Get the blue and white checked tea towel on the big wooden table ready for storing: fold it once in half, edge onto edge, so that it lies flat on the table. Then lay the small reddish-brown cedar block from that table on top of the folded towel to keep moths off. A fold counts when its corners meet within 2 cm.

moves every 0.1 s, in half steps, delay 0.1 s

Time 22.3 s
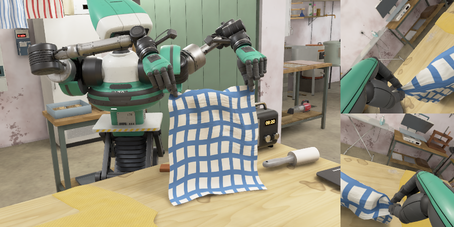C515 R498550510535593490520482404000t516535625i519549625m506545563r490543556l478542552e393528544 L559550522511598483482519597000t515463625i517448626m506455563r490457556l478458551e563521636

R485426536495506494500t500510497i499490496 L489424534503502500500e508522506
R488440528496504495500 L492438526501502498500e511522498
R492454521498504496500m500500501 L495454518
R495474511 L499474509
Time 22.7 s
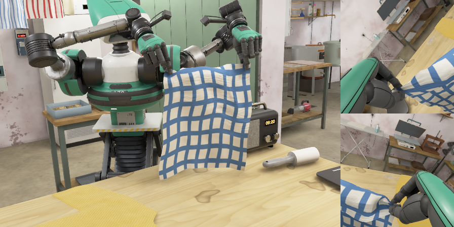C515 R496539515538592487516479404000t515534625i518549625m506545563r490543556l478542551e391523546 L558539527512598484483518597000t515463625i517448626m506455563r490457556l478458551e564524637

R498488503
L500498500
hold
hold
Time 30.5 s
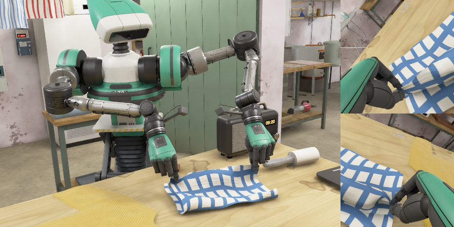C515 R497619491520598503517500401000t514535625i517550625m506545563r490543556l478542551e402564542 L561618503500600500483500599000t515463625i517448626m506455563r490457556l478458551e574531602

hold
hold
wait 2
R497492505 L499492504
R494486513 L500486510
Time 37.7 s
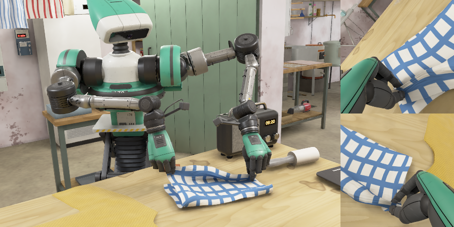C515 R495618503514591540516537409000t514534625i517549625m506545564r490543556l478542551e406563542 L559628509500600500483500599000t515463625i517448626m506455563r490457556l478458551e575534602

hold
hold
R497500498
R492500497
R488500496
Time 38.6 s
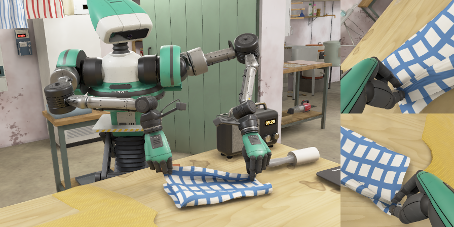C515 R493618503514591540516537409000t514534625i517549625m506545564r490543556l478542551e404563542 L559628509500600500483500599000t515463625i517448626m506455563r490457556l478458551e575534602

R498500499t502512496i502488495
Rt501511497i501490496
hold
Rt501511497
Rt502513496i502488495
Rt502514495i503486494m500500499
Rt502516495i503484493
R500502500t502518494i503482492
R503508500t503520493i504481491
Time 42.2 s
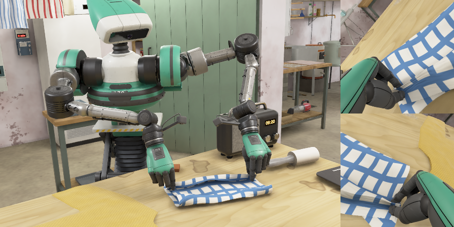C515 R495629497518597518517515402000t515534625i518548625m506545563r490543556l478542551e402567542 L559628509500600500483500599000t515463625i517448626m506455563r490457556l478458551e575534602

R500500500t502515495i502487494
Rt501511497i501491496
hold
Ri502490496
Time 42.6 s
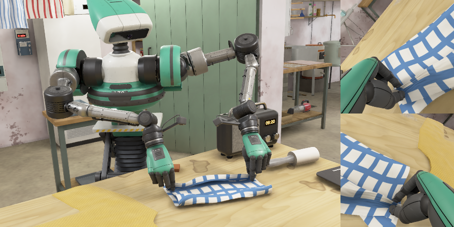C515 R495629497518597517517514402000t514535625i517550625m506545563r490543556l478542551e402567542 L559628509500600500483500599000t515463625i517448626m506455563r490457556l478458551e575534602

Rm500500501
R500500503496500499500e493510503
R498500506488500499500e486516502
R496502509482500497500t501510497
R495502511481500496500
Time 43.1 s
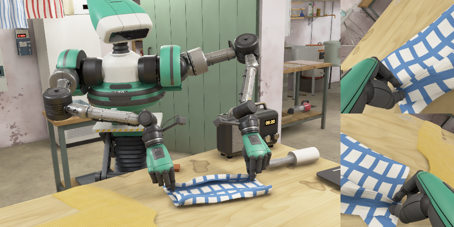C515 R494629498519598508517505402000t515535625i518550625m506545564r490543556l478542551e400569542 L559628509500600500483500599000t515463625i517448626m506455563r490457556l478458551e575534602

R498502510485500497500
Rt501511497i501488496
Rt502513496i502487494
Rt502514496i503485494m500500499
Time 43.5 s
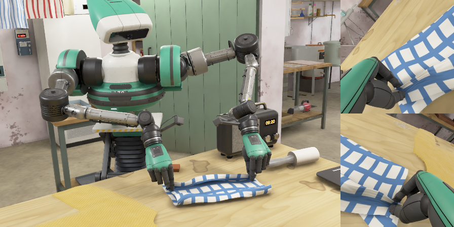C515 R494629498520598504517500401000t515534625i518548625m506545564r490543556l478542551e398570542 L559628509500600500483500599000t515463625i517448626m506455563r490457556l478458551e575534602

Rt502517494i503485493
Rt502519494i503483493
Rt503520493i504481491
hold
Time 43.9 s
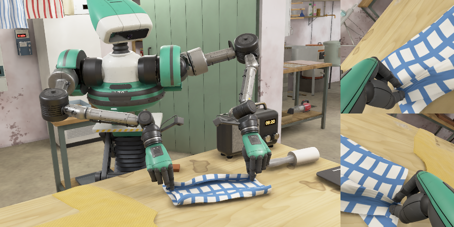C515 R494629498520598504517500401000t514535625i517549625m506545563r490543556l478542551e398570542 L559628509500600500483500599000t515463625i517448626m506455563r490457556l478458551e575534602

Rt502520493
hold
R501504498
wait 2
Rt502519493
R499504502t502510496i502491496m500500502r500499501l501499501 L500502500t502489496i502510496m500500502r500500502l500501501
R499504504t501491500i499515502m500499507r500498504l501497503 L499502504t500509500i499487501m500501507r500502506l501503503
R498504506t501477500i498534501m500500508r500499506l500498507 Lt501525500i499474501m500500508r500502505l501502507
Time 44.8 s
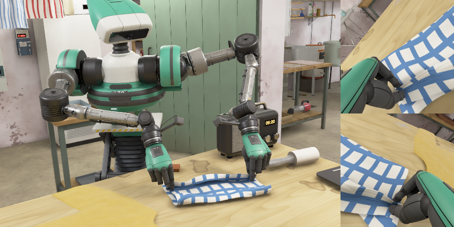C515 R494629499520598504517500401002t515533624i517556626m506544567r490541559l479540553e398570542 L559628509500600500483500599000t515465624i516444626m506456568r490459560l479460553e575534602

R498502506t500473500i498530500m500500506r500499504l500499506 L500502507t501529500i499473500m500501504r500502507l500501504
R498502506t499475499i498526498m500501503l500500504 L500502507t501527499i499471498m500500502l500500503
R499502504t500488499i499517497m500499504r500500502 L499502504t500517498i499477497m500500502r500501503l500500502
R499500504t500498500m500499503r500500502l500500501 L499500504t499503500i499484497m500500504r500500502
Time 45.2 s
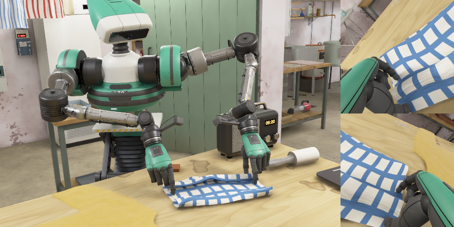C515 R494629500520598504517500401044t515506624i515587624m506544573r490541562l478539559e397570542 L559629510500600500483500599046t516495624i515413624m506456571r490460565l478461558e575533603

R499500504t500503501i500504500r500500502 L499500504t499496501i499494499l500500502
R498500506i500496502r500500502 L498500506i500506502
R498502506r500499502 L498502506i500509502
R498504506t500506500i501490501m500500499r500499501 L500502507
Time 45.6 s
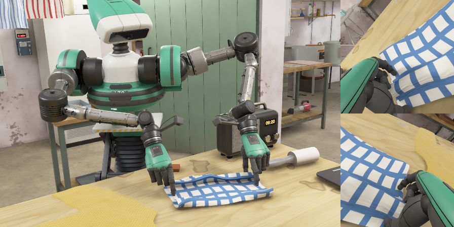C515 R494629501520598504517500401041t515509625i515588625m506543574r490541565l478539559e397570542 L559629511500600500483500599043t515492625i515411625m506456574r490460566l478461559e575533603

R499504504t500512499i501485500m500500497r500500498l501500498 L500504507t501497500i501507501r500500499l501500500
R499504504t501517498i502481498r500500497 Lt501490499i501513500m500500497r500500497l501500498
R500504503500500500500i501486498m500500497r500500497l501500497 Lt500501500i500502500m500501500r499500500l501500500
Rt500508499i500491499m500500497r500500497 Lt500495500i501508500m500500499r500500499
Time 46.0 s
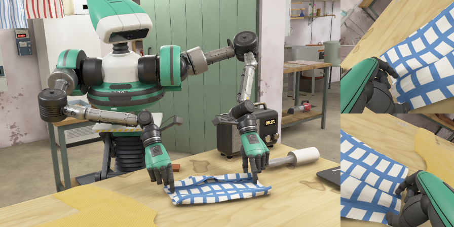C515 R493630502520598503517500401018t516524623i516571624m506544571r490540563l479539557e397570542 L559629512500600499483501599034t515486624i515418625m506456573r490460565l479461558e575532604

Rt499502500i499497500m500500497r500500497l500500498 Lt500491499i501512499m500500497r500500497l500500498
Ri499499501m500500497r500500497l500500498 Lt500492499i500509499m500500497r500500497
Rm500500497r500501498l500501498 Li500506500m500500497r500500497
Rm500500499l500501499 Lt500498500i500503500m500500497r500500497l500500498
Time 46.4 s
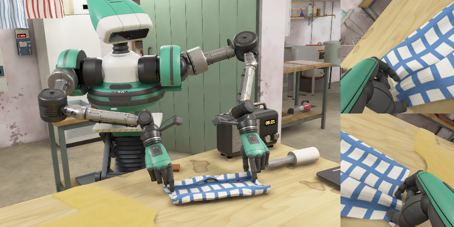C515 R494629502520598503517500401016t515526623i515569625m506544567r491540559l479540554e397570542 L559629512500600500483501599025t515481624i515425625m506457570r490460562l479461557e575532604

Rt500500501m500500501r499501501l500500501 Lt500499500r500499498l500499498
Rm500500503r499500502 Li500502500m500500499l500499499
R500502500t500499501m500500503r500500503l500499502 Lt500500501m500500502r500499501l500500501
R500500500m500500503r500500503l501500502 L499500502i500501500r500500502
R500494500l501500502 L500496500m500500503r500500503l501501502
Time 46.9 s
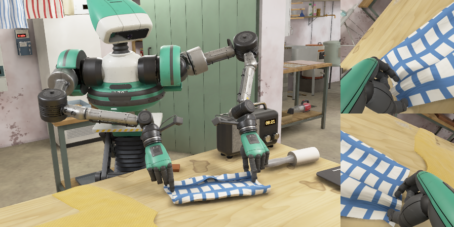C515 R493629502520598503517500401016t515526624i515569625m506543570r490541562l479540556e397570542 L559629512500600500483500599024t515480624i515426625m506456569r490459561l478460556e575532604

R500488500m500500502r500500502 L500490500i500502500
R500480500l500500501 L500480500m500500502
R499472502t500498500i500502500m500500502r500500502l500500502 L499470502t500502500i500498501m500500503r500500502l500500502
R499462502t500492500i500508500m500500502 L499462502t500508500i500492501
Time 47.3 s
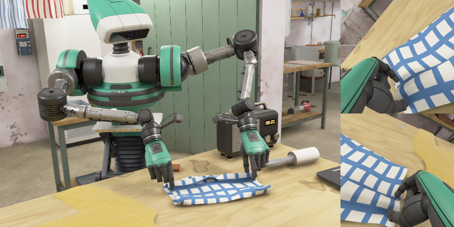C515 R493625502520598503517500401018t515524624i515571625m506543572r490541565l479540559e396568542 L559624512500600500483500599025t515481625i515425626m506457573r490460564l479461558e574530605

R500456500t500487500i500513500m500500502 L500456500t500510500i500489500m500500502r500500502l500500502
R502452501t500487500i500512500r500499501l500499501 L501454498
R500454500 L500454500
R500464500 L498464499i500499500
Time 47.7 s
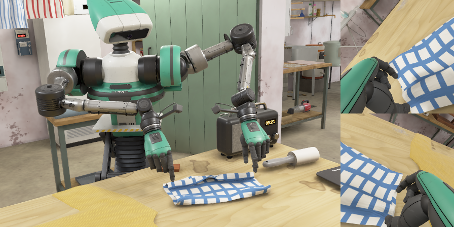C515 R493616502520598503517500401038t515510625i515584625m506543574r490540566l478539560e395564541 L559615512500600500483500599039t515490625i515416625m506457574r490460566l479461560e572523607

R500480500 L497480500
L500494500
hold
hold
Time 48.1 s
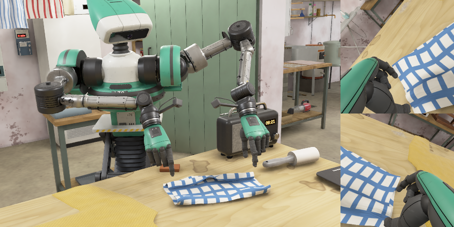C515 R493614502520598503517500401039t515509625i515584625m506543574r490540566l478539560e395563541 L559614512500600500483500599039t515490625i515416625m506457574r490460566l479461560e571522608

R501500520501504498500t500498500i500502500 L511488498
R499498543501508496500t500496500i500505500 L522472496
R499498570500514493500 L536456494
R501500586499518492500 L547448492
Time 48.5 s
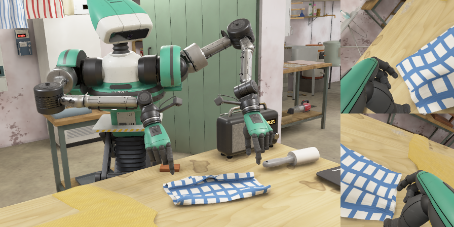C515 R494614509523597503511500401044t515506625i515588625m506543574r490540566l478539560e394563541 L563609511500600500483500599039t515490625i515416625m506457574r490460566l479461560e569519608

R501504599500520490500e504522505 L560444488
R503508603501520491500e511528505 L565444487
R503512600501520491500 L567450488
R501514592501518491500 L565460492
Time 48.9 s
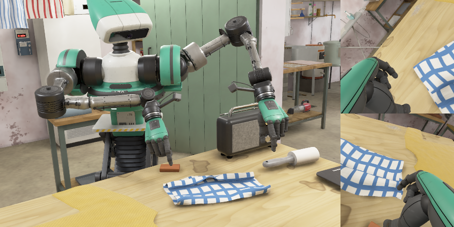C515 R494615529530595499497499400045t515506625i515589625m506543574r490540566l478539560e396568542 L575598509500600500483500599039t515490625i515416625m506457574r490460566l479461560e569519612

R501512574500514493500 L555468492
R501510554501510496500 L541478494
R501506530 L522488496
R500502510501502498500
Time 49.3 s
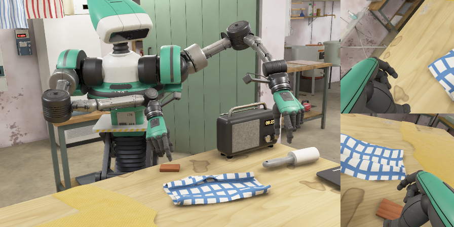C515 R495617541534594496489500401045t515506625i515589625m506543574r490540566l478539560e400571543 L584594508500600500483499599039t515490625i515416625m506457574r490460566l479461560e571522612

hold
hold
hold
R500514500e497526508
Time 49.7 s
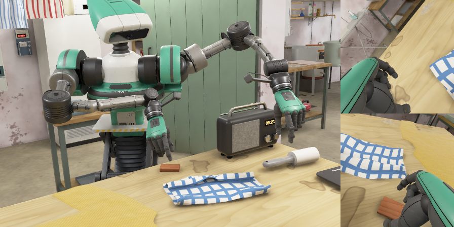C515 R495617541534594496489500401045t515506625i515589625m506543574r490540566l478539560e400571543 L584594508500600500483500599039t515490625i515416625m506457574r490460566l479461560e571522612

R500532500e494548515
R499546502e493558520
R499546502e495552521
R500540500e496538517
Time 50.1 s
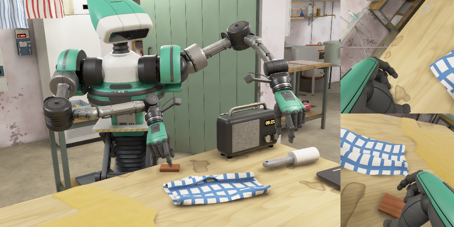C515 R495625541534594497489500401045t515506625i515589625m506543574r490540566l478539560e399581546 L584594508500600500483500599039t515490625i515416625m506457574r490460566l479461560e571522612

R500530500
hold
hold
R500500500
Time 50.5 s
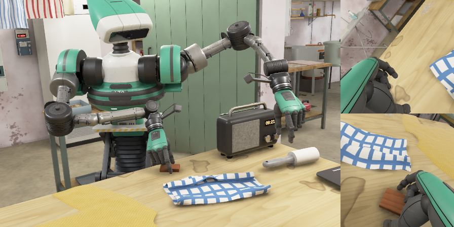C515 R495629541534594497489500401045t515506625i515589625m506543574r490540566l478539560e398584548 L584594508500600500483500599039t515490625i515416625m506457574r490460566l479461560e571522612

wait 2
R500500500
R500504500
R500508500
R500500500
hold
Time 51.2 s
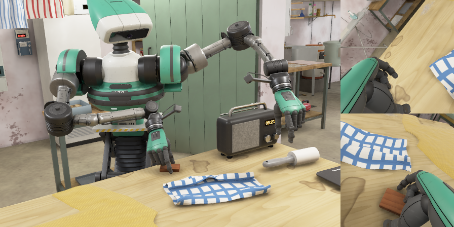C515 R495629541534594497489501401045t516506624i515589625m506543574r490540566l478539560e398584548 L584594508500600500483500599039t515490625i515416625m506457574r490460566l479461560e571522612

hold
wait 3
Rt500501500i500498500
R499500502t500505500i500494500
hold
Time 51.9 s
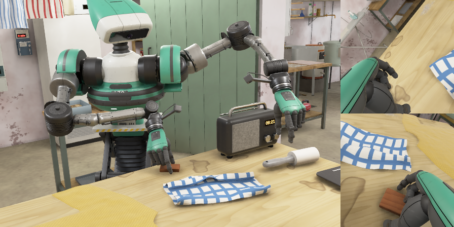C515 R495629541534594497489500401043t515506624i515586625m506543574r490540566l478539560e398584548 L584594508500600500483500599039t515490625i515416625m506457574r490460566l479461560e571522612

Ri500494500
Rt500504500i500495500
Ri500495500
Rt499504500i499495500
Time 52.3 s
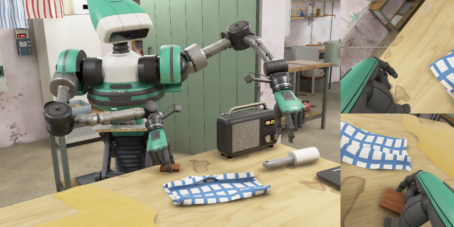C515 R495629541534594497489500401037t516510624i515580625m506543574r490540566l478539560e398584548 L584594508500600500483500599039t515490625i515416625m506457574r490460566l479461560e571522612

Rt499504500i499495500
Rt499504500i500495500
Rt499504500i500495500
Rt499505500i500495500
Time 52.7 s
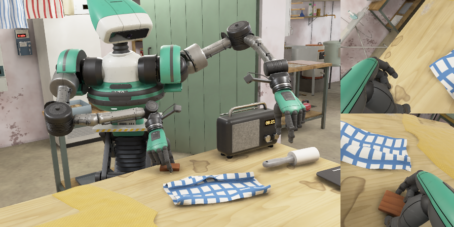C515 R495629541534594497489501401030t515513625i515573625m506543574r490540566l478539560e398584548 L584594508500600500483500599039t515490625i515416625m506457574r490460566l479461560e571522612

Rt500505500i500495500
Rt500501500i501500500
Rt500507499i501494499r500500499l500500499
Rt501515498i502487497m500500497r500500497l501500498
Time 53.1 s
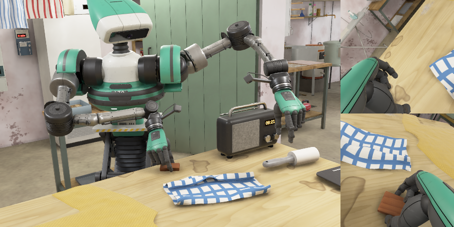C515 R494629541534594497489501401027t516515624i515571625m506543574r490540565l478539559e398584548 L584594508500600500483500599039t515490625i515416625m506457574r490460566l479461560e571522612

Rt501522496i502480495l501501497
Rm500500497r500500497
Ri502481495m500500497r500500497l501500497
Rt500514498i501487497m500500497r500500497l501500498
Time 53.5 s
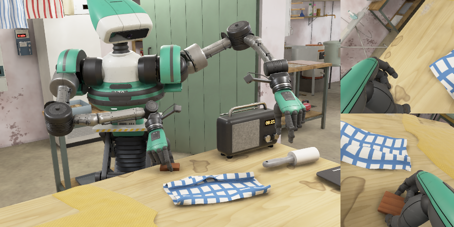C515 R495629541534594497489501401026t516516624i515570625m506543570r490540562l479539556e398584548 L584594508500600500483500599039t515490625i515416625m506457574r490460566l479461560e571522612

Rt500510499i501491498m500500497r500500497l500500498
Rm500500497r500500497l500500498
Rm500500497l500500498
R500494500m500500497r500501498l500501498
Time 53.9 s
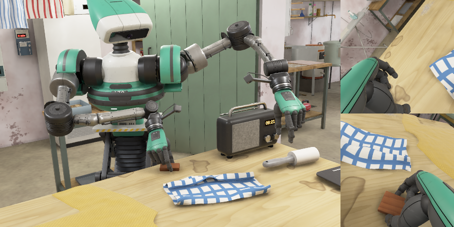C515 R494629541534594497489500401026t516515624i515571625m506543565r490540558l479539553e398584548 L584594508500600500483500599039t515490625i515416625m506457574r490460566l479461560e571522612

R500476500
R503454495m500501498r500501499l500501499
R511432481
R520426461500498500500m500502499r499501499l500501499
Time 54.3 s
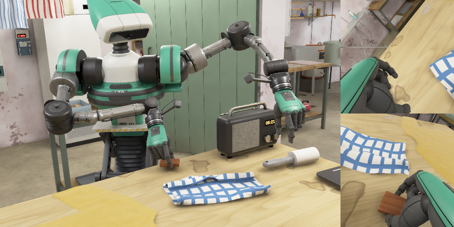C515 R495621539534594496489500401027t515515624i515571625m506544563r491541557l478541552e399580546 L584594508500600500483500599039t515490625i515416625m506457574r490460566l479461560e571522612

R532440434500488500500e510448483
R542464412500480500500e507446483
R547482399500478500500i501490498r500502499
R549492395500478500500t500513498i501488497
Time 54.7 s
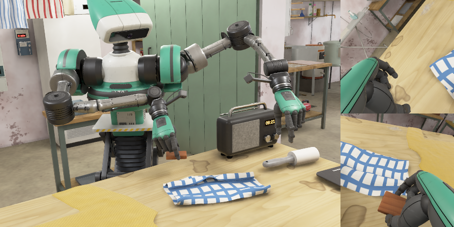C515 R504613521533594501502501400027t515515624i515571625m506545563r490543556l478541551e402571543 L584594508500600500483500599039t515490625i515416625m506457574r490460566l479461560e571522612

R549496395498480499500t500515498i502486497
R551496396498480499500t501517497i503484496
R549500395498478499500t501519497i503482496e548476505
R547508399497478498500t502521496i503480495e557476509
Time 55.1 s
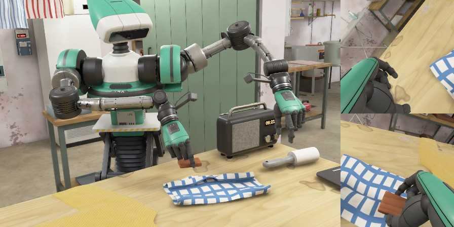C515 R514613500533594506517501401027t515516624i515570625m506545563r490543556l478541551e410567544 L584594508500600500483500599039t515490625i515416625m506457574r490460566l479461560e571522612

R541524411497484498500
R533538433498490499500i502480494
R519546459498496499500
R508540481
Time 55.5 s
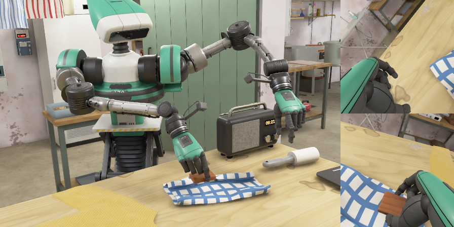C515 R520619489533594509524501403027t515516624i515570625m506545563r490543556l478541551e422566548 L584594508500600500483500599039t515490625i515416625m506457574r490460566l479461560e571522612

R499524494
R500510500498500499500t501517497i503484496
Rt500511499i502490498
R500500500t500510499i501491498
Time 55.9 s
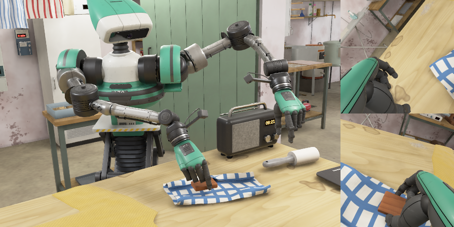C515 R520622488533594508524500403027t515516624i515570625m506545563r490543556l478541551e423568548 L584594508500600500483500599039t515490625i515416625m506457574r490460566l479461560e571522612

hold
R499506502i501491498
R500514503
R499520504
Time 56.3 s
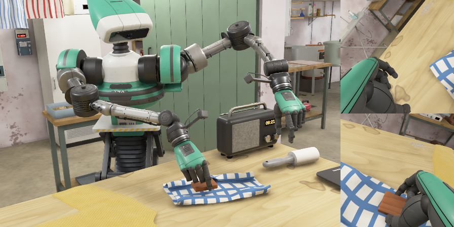C515 R520624489533594508523500403028t515515624i515571625m506545563r490543556l478541551e423569548 L584594508500600500483500599039t515490625i515416625m506457574r490460566l479461560e571522612

R499520504
R498516503
hold
hold
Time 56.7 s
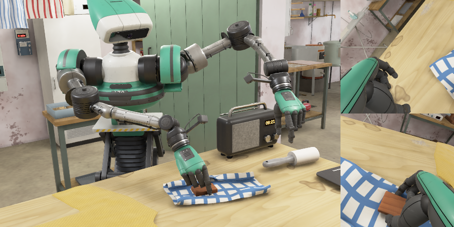C515 R520627489533594508523500403028t515515624i515571625m506545563r490543556l478541551e423570549 L584594508500600500483500599039t515490625i515416625m506457574r490460566l479461560e571522612

hold
R500500500
R500504500
R500506500
R500508500
R500508500
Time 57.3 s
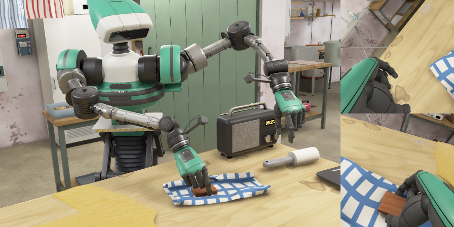C515 R520628489533594508523500403028t515515624i515571625m506545563r490543556l478541551e424570549 L584594508500600500483500599039t515490625i515416625m506457574r490460566l479461560e571522612

R500510500
R500508500
hold
hold
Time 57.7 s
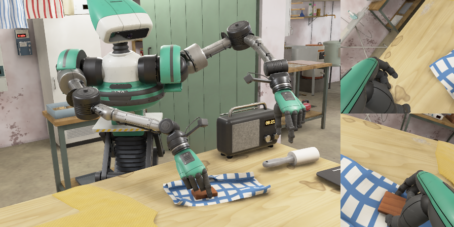C515 R520630489533594508524499403027t515515624i515571625m506545563r490543556l478541551e424571550 L584594508500600500483500599039t515490625i515416625m506457574r490460566l479461560e571522612

hold
Rt500505500i501497500m500499503r500498502l500500501
Rt500498500i501508500m500498507r500499504l501499503
Rt500494500i500513500m500500508r500498509l501498507
Rt500493500i500513500m500499508
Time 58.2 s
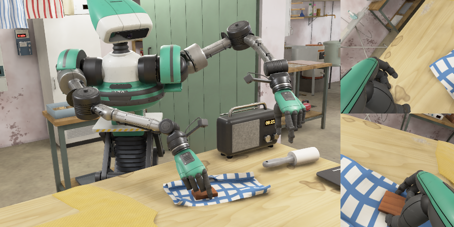C515 R520630489533594508523500403035t515513624i515581625m506544570r490541563l479540556e424571550 L584594508500600500483500599039t515490625i515416625m506457574r490460566l479461560e571522612

Rt500493500i500507500m500500505
Rt500495500r500500502l500500502
hold
hold
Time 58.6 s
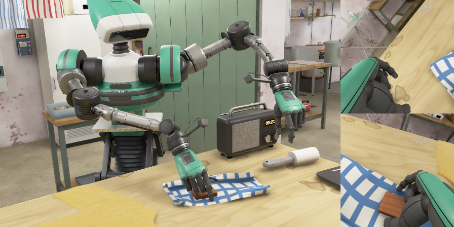C515 R520630489533594508523500403041t515508625i515585625m506544574r490541566l479539559e424571550 L584594508500600500483500599039t515490625i515416625m506457574r490460566l479461560e571522612

hold
R497482500t499493499i500504500
R496460502t499487499i500509500
R488434506t500491500
R478418514t500497500i500505500
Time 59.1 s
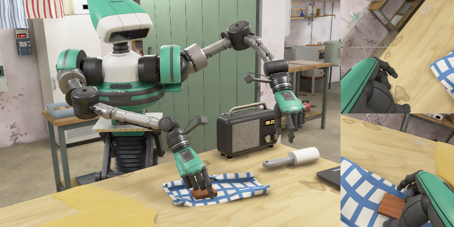C515 R520625489533594507523499403054t515498624i515592626m506544574r490541566l479539559e421568547 L584594508500600500483500599039t515490625i515416625m506457574r490460566l479461560e571522612

R459410520502498501500t500502501
R446412528t500502500
R431422535e411474477
R422432541e402468482
